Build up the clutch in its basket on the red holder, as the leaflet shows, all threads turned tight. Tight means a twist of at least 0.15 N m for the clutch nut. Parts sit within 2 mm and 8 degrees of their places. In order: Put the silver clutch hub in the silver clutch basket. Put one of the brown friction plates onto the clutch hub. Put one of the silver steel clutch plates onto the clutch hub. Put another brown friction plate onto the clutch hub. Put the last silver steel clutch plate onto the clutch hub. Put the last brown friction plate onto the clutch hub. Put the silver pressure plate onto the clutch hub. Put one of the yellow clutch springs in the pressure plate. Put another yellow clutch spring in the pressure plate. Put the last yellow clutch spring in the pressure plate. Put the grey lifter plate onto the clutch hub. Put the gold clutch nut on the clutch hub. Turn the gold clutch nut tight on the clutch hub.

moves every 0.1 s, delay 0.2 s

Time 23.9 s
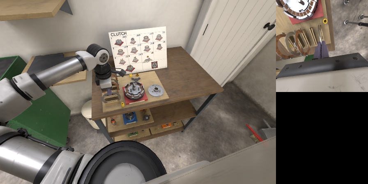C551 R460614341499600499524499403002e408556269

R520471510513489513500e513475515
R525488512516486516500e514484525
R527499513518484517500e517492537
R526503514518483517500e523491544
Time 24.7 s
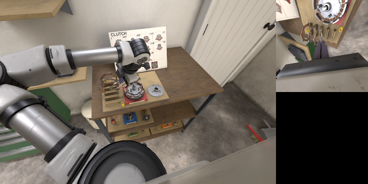C551 R477601350457585529547549426002e422540289

R526502510518483517500
R527503509518483518500
R528506509518484518500e575496541
R528510508518484517500e584489531
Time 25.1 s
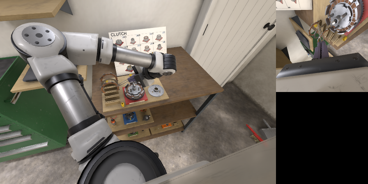C551 R488602354430563534546576454002e444534310

R525513507516486514500e581491521
R521517505513489511500e569500515
R514524503509493508500e550511513
R509527502506495505500e534518512
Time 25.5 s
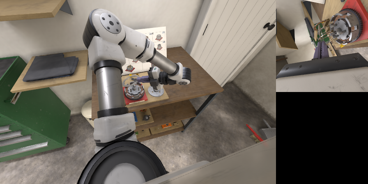C551 R498606358411536529533593483002e477531323

R505528501503497503500e519521511
R502525501
R500516500
hold
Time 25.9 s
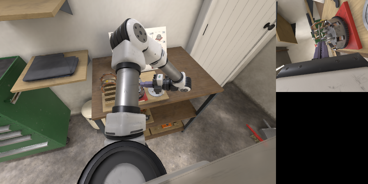C551 R502617358407527525526596493002e493537328

hold
hold
R500503500
R500507500500500501500
